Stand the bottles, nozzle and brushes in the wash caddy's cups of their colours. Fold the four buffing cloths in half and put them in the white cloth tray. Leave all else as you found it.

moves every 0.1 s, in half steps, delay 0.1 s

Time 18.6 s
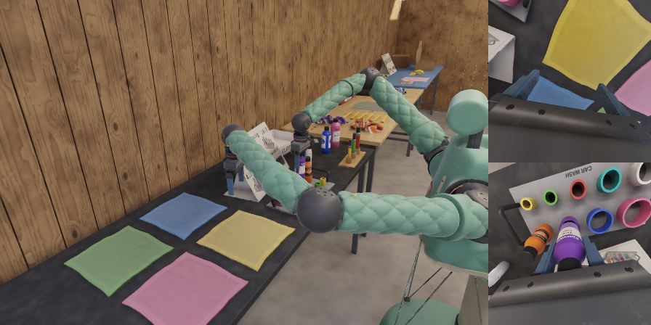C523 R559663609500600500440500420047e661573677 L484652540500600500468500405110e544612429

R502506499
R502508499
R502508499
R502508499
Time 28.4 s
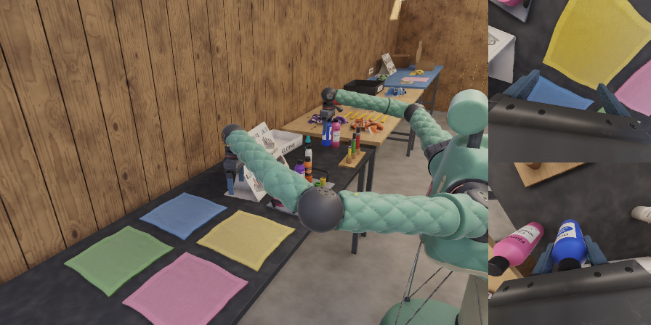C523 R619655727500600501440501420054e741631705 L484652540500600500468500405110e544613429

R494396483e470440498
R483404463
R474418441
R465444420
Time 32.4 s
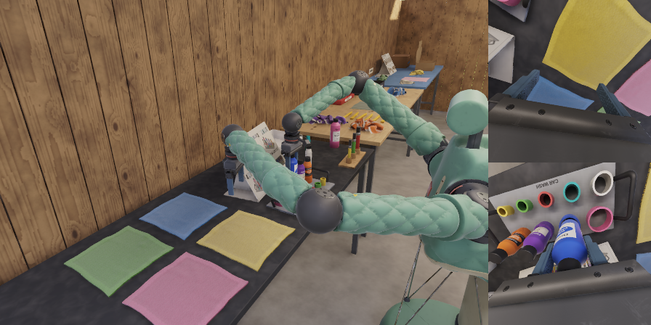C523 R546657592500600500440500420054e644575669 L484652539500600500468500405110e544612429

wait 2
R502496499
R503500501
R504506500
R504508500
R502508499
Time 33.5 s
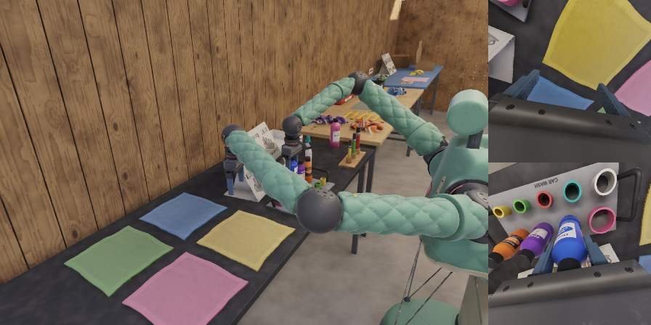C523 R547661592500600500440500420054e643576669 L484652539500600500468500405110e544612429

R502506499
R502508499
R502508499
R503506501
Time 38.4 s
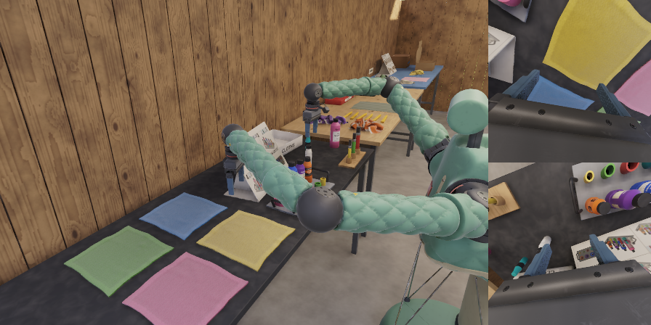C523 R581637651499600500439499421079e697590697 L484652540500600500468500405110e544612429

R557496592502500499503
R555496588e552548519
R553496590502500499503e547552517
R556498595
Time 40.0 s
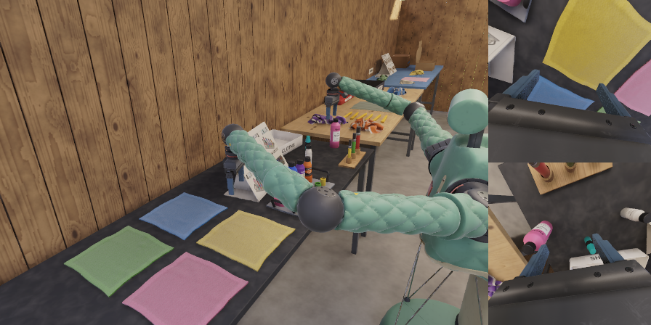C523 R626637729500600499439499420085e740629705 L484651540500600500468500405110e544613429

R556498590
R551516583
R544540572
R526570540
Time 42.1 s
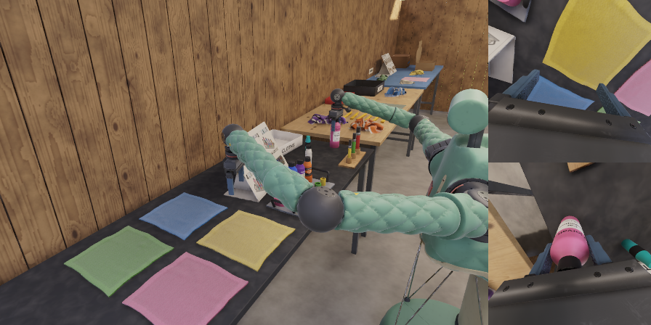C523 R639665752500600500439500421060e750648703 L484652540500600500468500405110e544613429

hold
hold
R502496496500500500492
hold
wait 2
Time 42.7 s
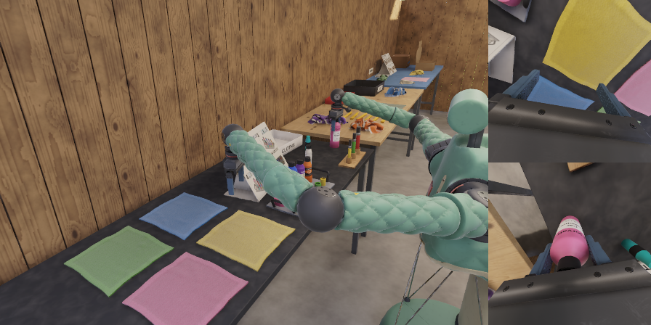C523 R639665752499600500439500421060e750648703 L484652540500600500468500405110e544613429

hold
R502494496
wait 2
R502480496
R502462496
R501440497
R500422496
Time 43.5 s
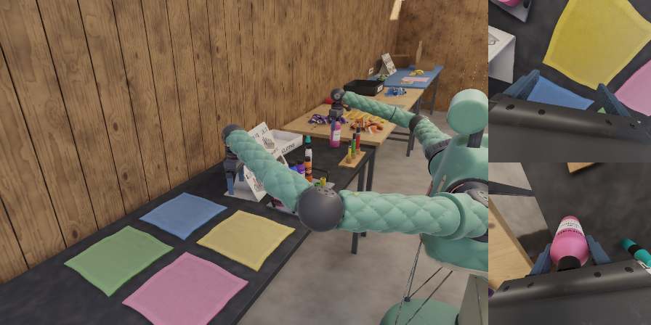C523 R639663752500600499439499421060e750647703 L484652540500600500468500405110e544613429

R500402496
R500392493
R496404486
R493420481e474454505
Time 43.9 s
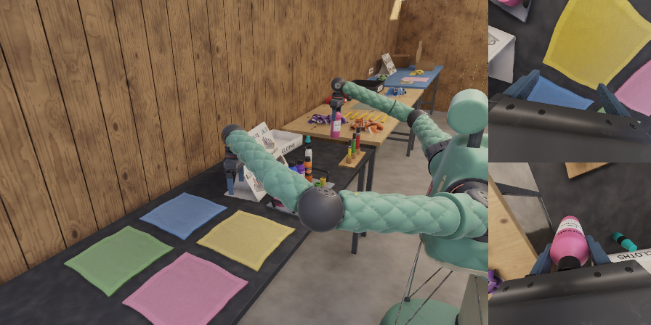C523 R639646751500600499439499421060e746639704 L484652540500600500468500405110e544613428

R490432478e472456504
R478436459e477450501
R465428435e476440499
R456446417e477444498
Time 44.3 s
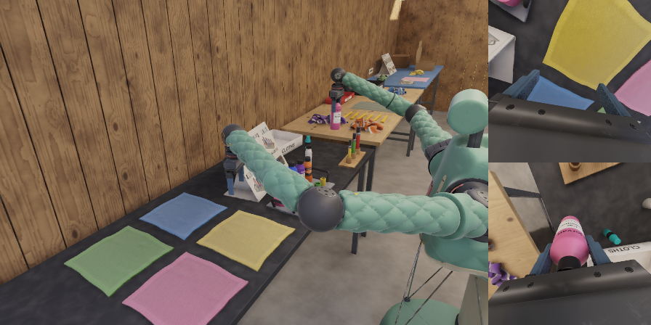C523 R636632747500600499439499421060e743631704 L484652540500600500468500405110e544613429

R450464408
R449478407
R447484403
R447486403
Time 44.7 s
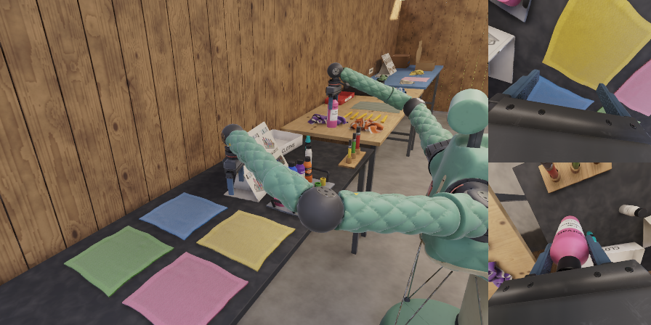C523 R626624729500600500439500421060e739622704 L484652540500600500468500405110e544613428

R446486402
R448484400e457452497
R449484402
R446486402
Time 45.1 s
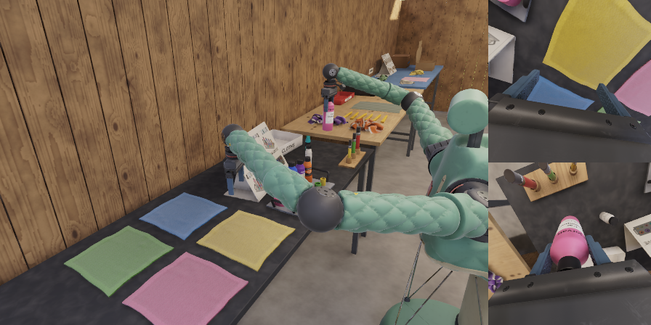C523 R615622709500600500439500421060e733613703 L484652540500600500468500405110e544612429

R446484402
R448484405
R447484403e441440486
R446486402e433442484
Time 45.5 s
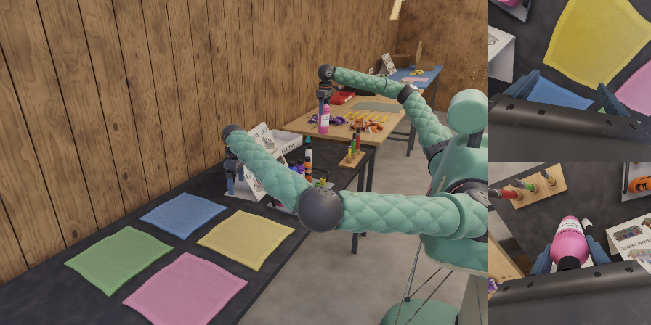C523 R604620690500600500439500421060e725601701 L484652540500600500468500405110e544612429

R447486403e430442481
R446484402e428438477
R446484402e426438474
R447484403e424442471
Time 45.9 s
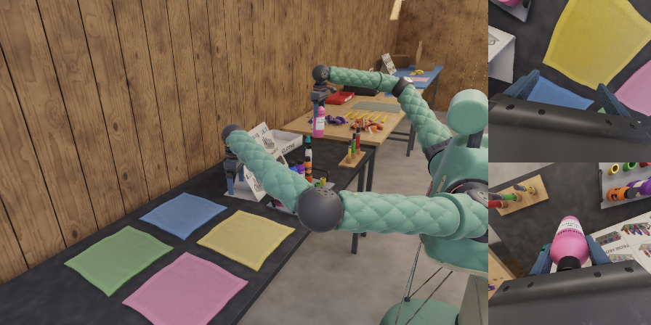C523 R592618670500600500439500421060e713590697 L484652540500600500468500405110e544612429

R446486402e419444467
R446484402e418446465
R447484403e416448462
R447486403e415452460
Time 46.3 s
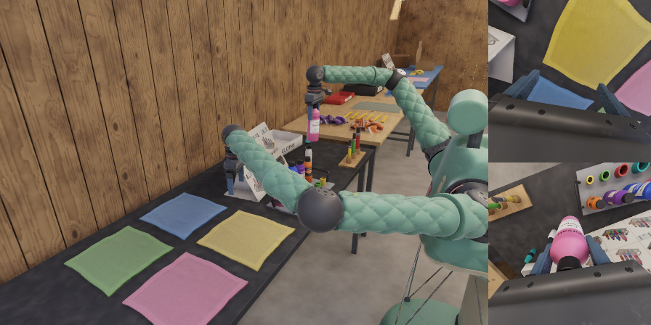C523 R581616650500600500439500421060e700578691 L484652540500600500468500405110e544612429

R445488404e410462460
R444490405e404472462
R444490405e404474457
R443492404500500500500e404470450
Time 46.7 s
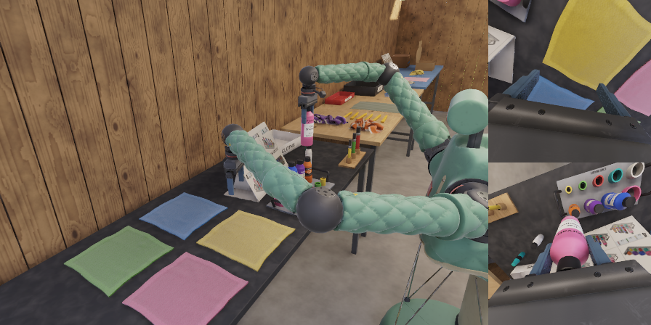C523 R570614631500600500439500421060e685569684 L484652540500600500468500405110e544612429

R442494406e407470444
R442494406e407472441
R442494406e408476438
R447494415e414480441
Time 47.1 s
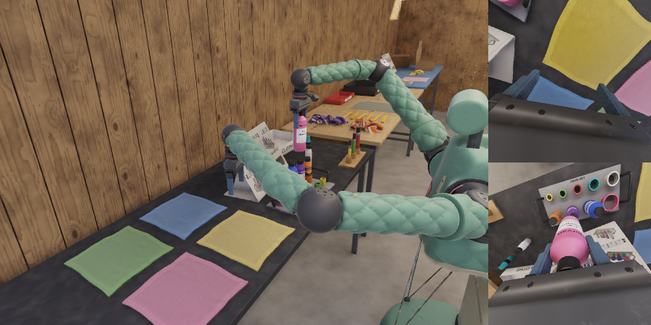C523 R557614612500600500439500421060e669563673 L484652540500600500468500405110e544612429

R457496430e425494453
R464494440e417536482
R470494450e408574505
R477496465e414588515
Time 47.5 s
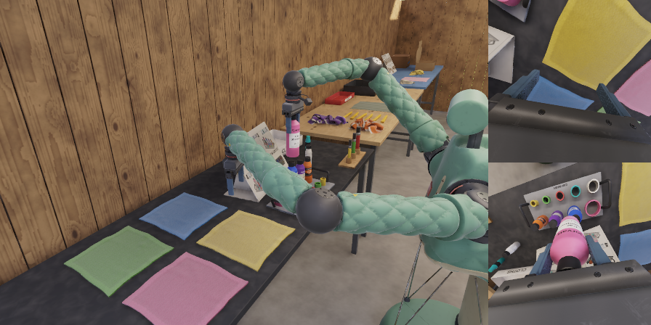C523 R547614596500600500439500420060e655561665 L484652539500600500468500405110e544612429

R483496473500498500500e418596517
R489496479e417612518
R494496487498500501500e435592513
Re463552505
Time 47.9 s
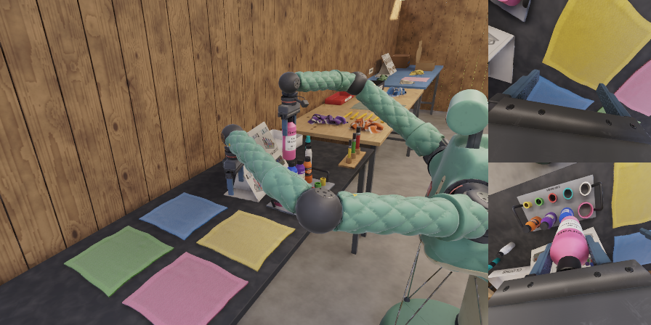C523 R543614590500600501440501420060e640579669 L484652539500600500468500405110e544612429

hold
hold
hold
hold
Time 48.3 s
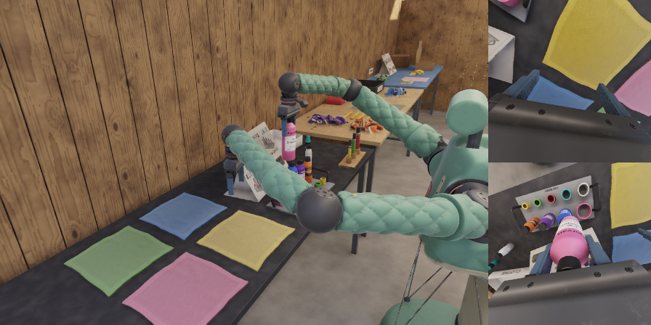C523 R543614589500600500440500420060e637585670 L484651539500600500468500405110e544612429

hold
hold
hold
hold
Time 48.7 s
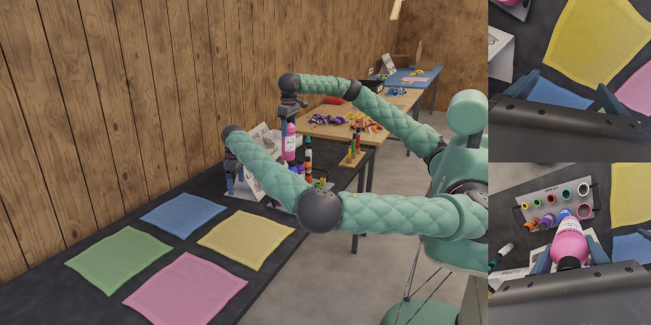C523 R542614589500600500440500420060e637585670 L484652539500600500468500405110e544612429

hold
R504494502
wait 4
R504494500
R506494501 B501502500
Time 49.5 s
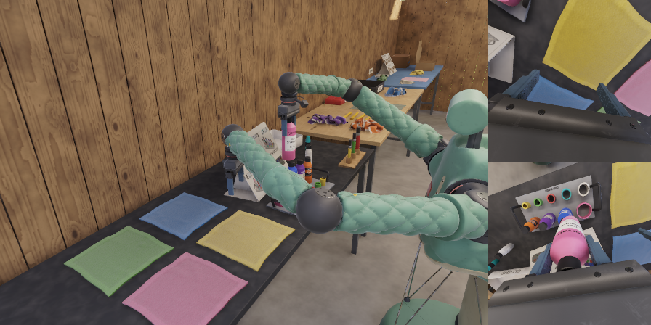C523 R543614589500600500440500420060e637585670 L484652539500600500468500405110e544612429

R506494506 B501503500
R506494506 B501504500
R510494508 B502505500
R511494510 B502507500
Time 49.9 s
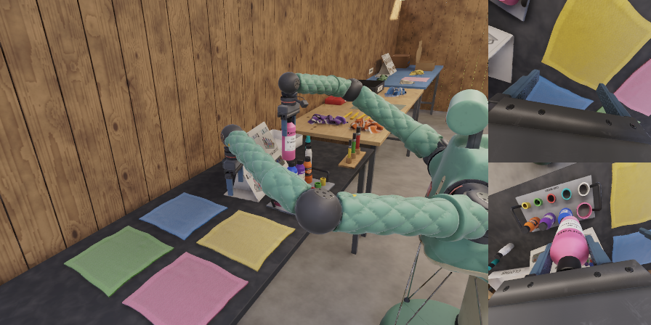C523 R543614590500600500440500420060e637585670 L483652539500600500468500405110e543612428

R512496511 B502508500
R515496512 B503509500
R517492515 B504510500
R515494519e501514509 B504511500
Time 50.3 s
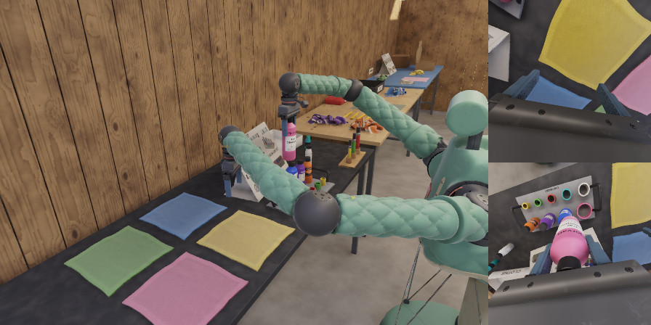C523 R543614589500600500440500420060e638585669 L481652536500600500468500405110e541612425

R516494521e502516511 B504512500
R517494520e503516512 B504512500
R520494520 B504513500
R521494522 B505514500
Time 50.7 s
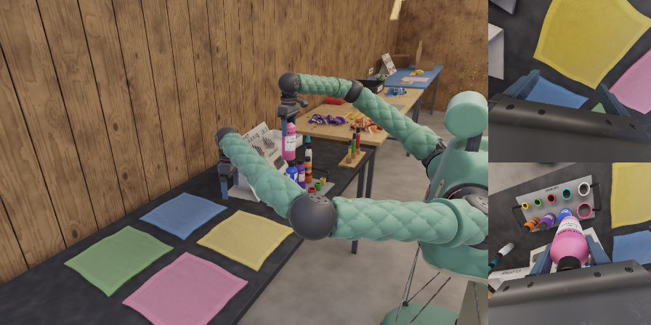C523 R543614590500600500440500420060e638587669 L478652532500600500468500405110e538612421

R521494522 B505515500
R521494525 B505516500
R521496525 B505516500
R523494525e511518514 B505516500
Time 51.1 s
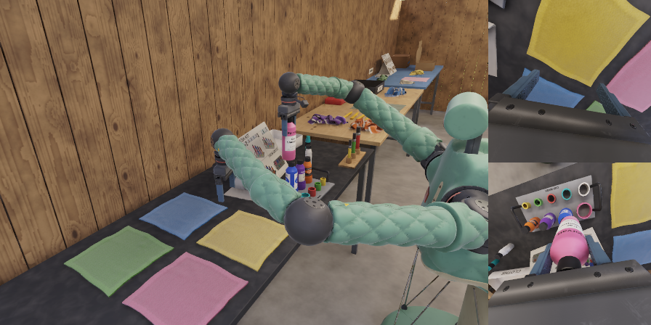C523 R543614590500600500440500420060e639587667 L474652527500600500468500405110e534612416

R523492525e509518513 B505516500
R523494528e511516514 B506517500
R522494526e513512513 B506517500
R523496528e513514513 B506517500
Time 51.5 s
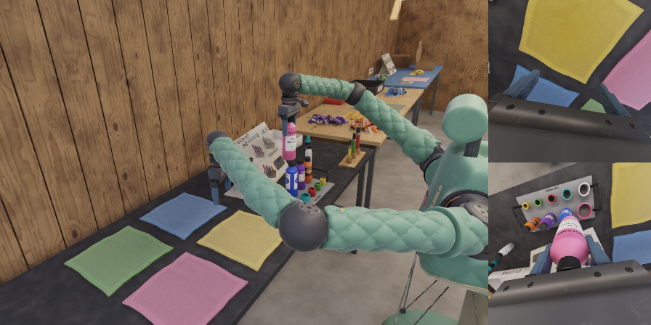C523 R543614590500600500440499420060e640590665 L470651521500600500468500405110e530612410

R523492525e513514513 B505517500
R523492525 B505517500
R523494525 B506517500
R522494524 B506516500
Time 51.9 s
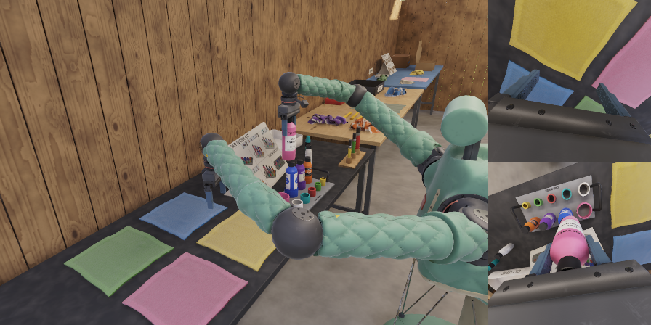C523 R543614590500600500440499420060e641592663 L466652515500600500468500405110e526612404

R521494525 B505515500
R522494524 B505515500
R522492524e509516511 B505515500
R519494521 B504514500
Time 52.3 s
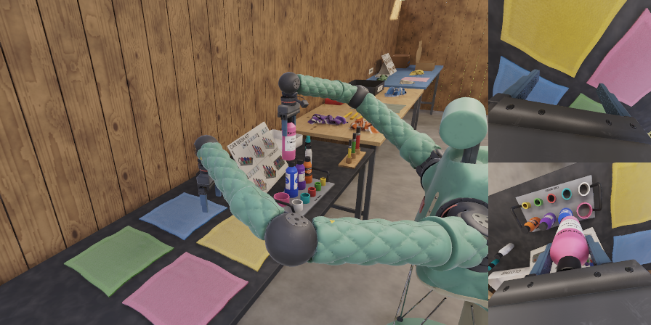C523 R543614590500600500440499420060e643593660 L461652510500600500468500405110e521612399

R516496518 B504513500
R518494517 B504513500
R515492516 B504512500
R514494515 B504511500
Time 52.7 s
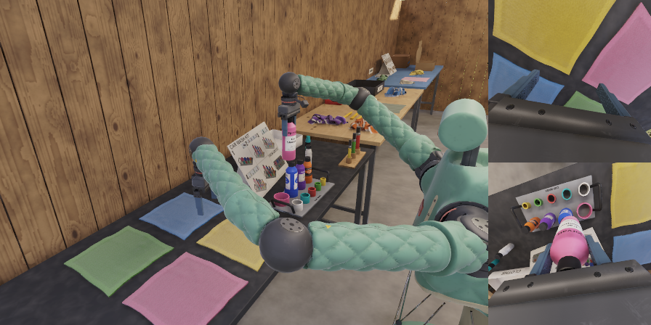C523 R543614590500600500440499420060e644595658 L458652505500600500468500405110e518612394

R513494513 B503509500
R513494513e498512504 B503508500
R514494510 B502507500
R510494508 B502506500
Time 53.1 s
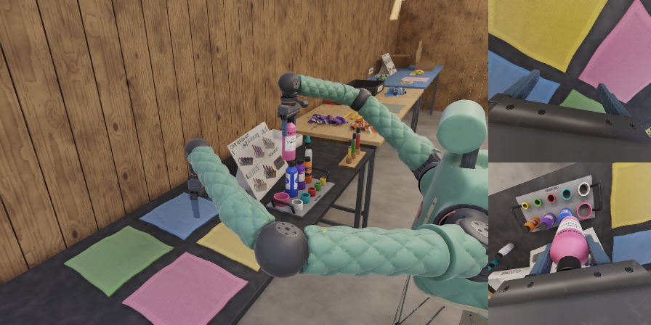C523 R543614590500600500440500420060e644596656 L455652502500600500468500405110e515612391

R508494505 B502505500
R506492501 B502504500
R503494501 B501503500
R503494501
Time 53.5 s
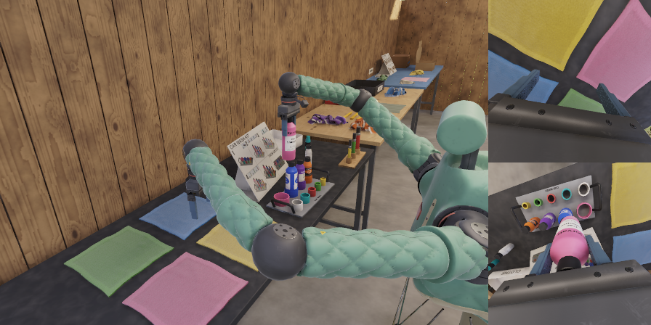C523 R543614590500600500440500420060e644597655 L454652500500600500468500405110e514612389

hold
hold
hold
hold
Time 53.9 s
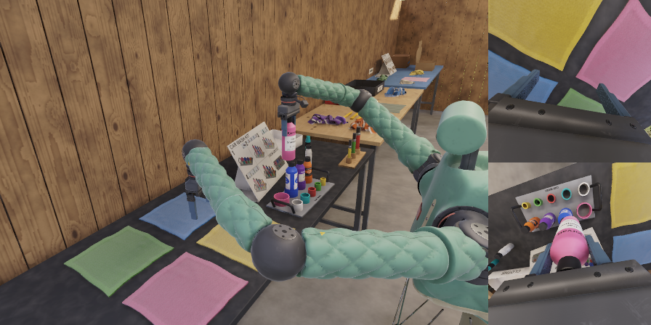C523 R543614590500600500440500420060e644597655 L454652500500600500468500405110e514612389

R501494494
R496494486
R489494476e479480485
R481494463e473464477
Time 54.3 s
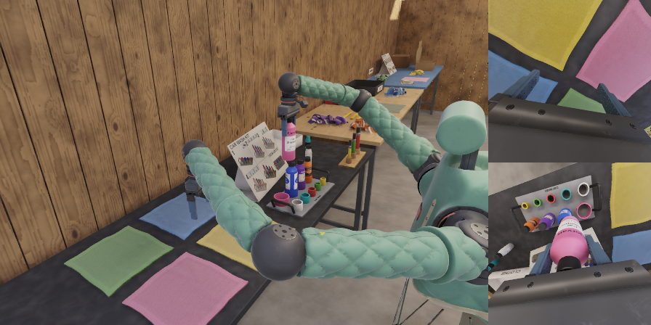C523 R542614589500600500440499420060e644596655 L454652500500600500468500405110e514612389

R474494452e468452468
R468502442e462442460
R464512437e462436453
R475538454e475446461
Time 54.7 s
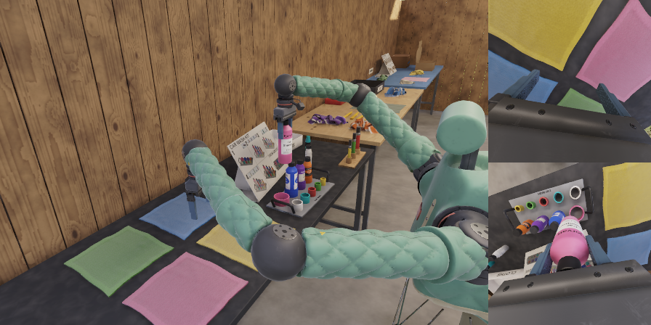C523 R537615580500600500440500420060e640586649 L454652500500600500468500405110e514612389

R489562476e485476481
R498576494e486508500
R502580499e479528509
R503582501e478534510
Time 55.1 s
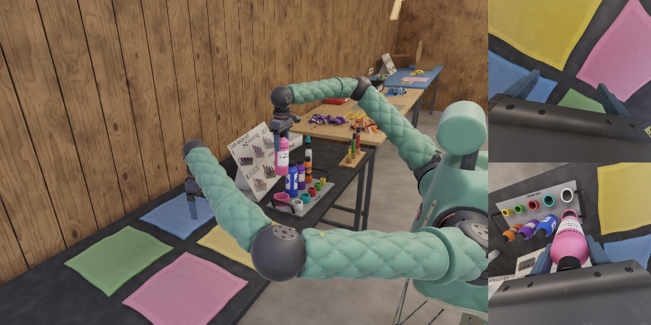C523 R533627574500600500440500420060e638580645 L454652500500600500468500405110e514612389

R504578500e479534509
R503566498
R503554498e482510498
R502538496e485494491
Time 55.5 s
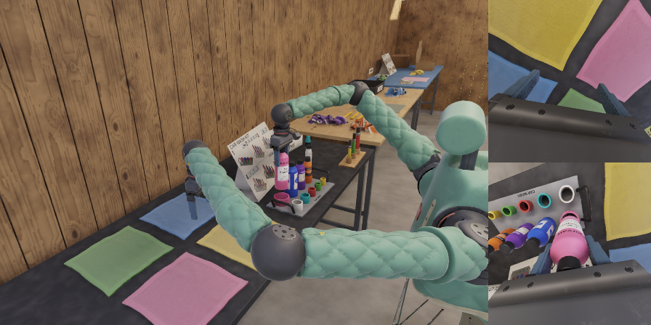C523 R533644574500600500440500420060e637586647 L454652500500600500468500405110e514612389

R502524496502500499500e485488488
R503510498
R502500499
hold
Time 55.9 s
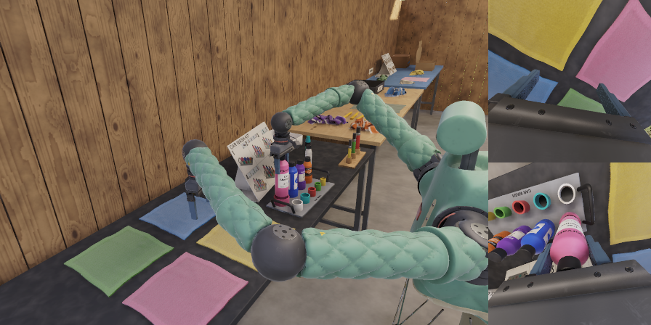C523 R533652574500600500440500420060e636584646 L454652500500600500468500405110e514612389

hold
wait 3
R500494496
hold
hold
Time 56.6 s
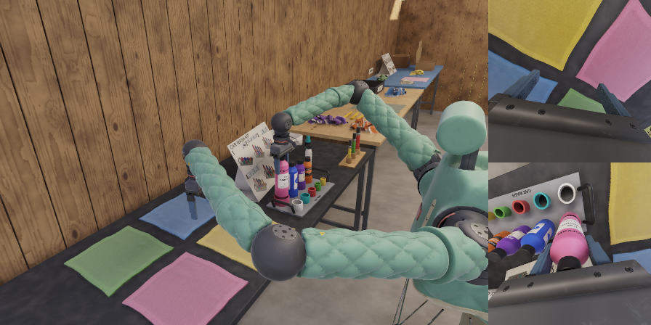C523 R533652574500600500440500420060e636584646 L454652500500600500468500405110e514612389

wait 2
R502498499
R502504499
R502508499
R501506497
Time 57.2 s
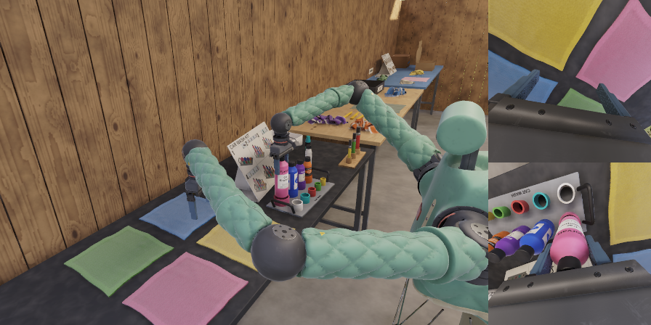C523 R533653574500600500440500420060e636584646 L454652500500600500468500405110e514612389

R502504496
R503504498
R502506499
R502506499
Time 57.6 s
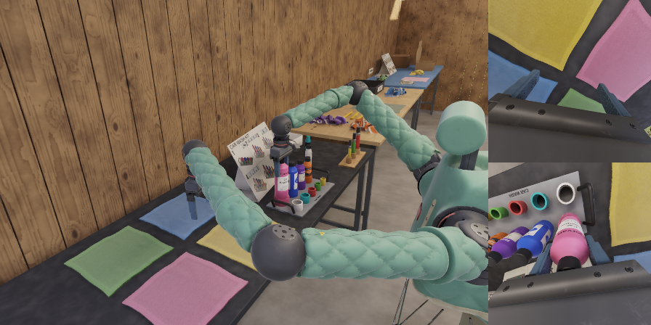C523 R533655574500600500440500420060e636585646 L454652500500600500468500405110e514612389

R501506497
R501504497
R501506497
R503506498
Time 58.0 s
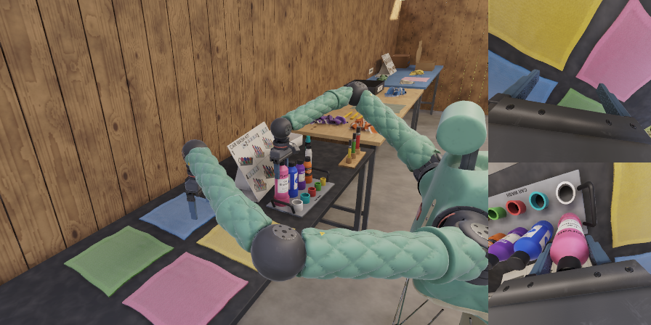C523 R533658574500600500440500420060e635585646 L454652500500600500468500405110e514612389

R503506498
R502506499
R502506499
R502506499
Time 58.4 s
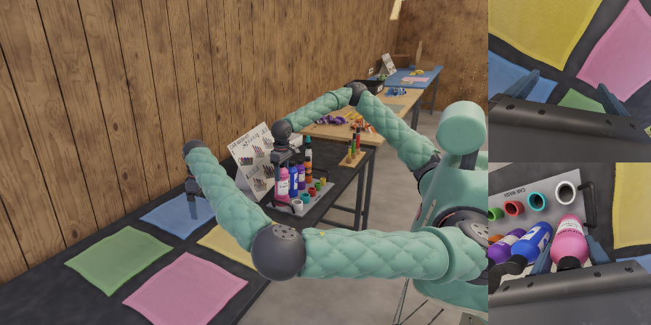C523 R533660574500600500440500420060e635586647 L454652500500600500468500405110e514612389

R502506499
R502506499
R501504497e484514501
hold
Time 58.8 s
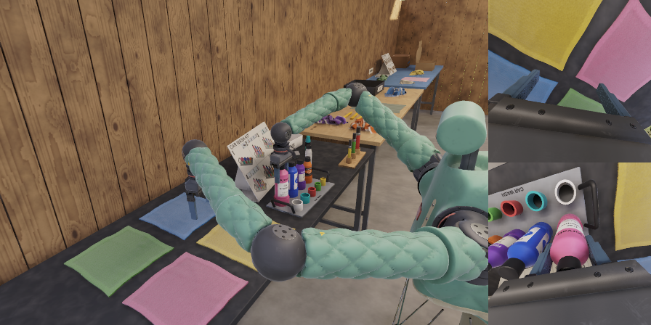C523 R533663574500600500440500420060e634587647 L454652500500600500468500405110e514612389

hold
R502494499
hold
hold
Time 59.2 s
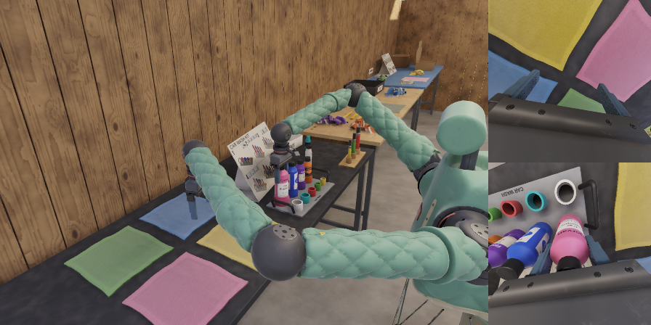C523 R533663574500600501440501420060e634587647 L454652500500600500468500405110e514612389

hold
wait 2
R501498497500500500513
hold
hold
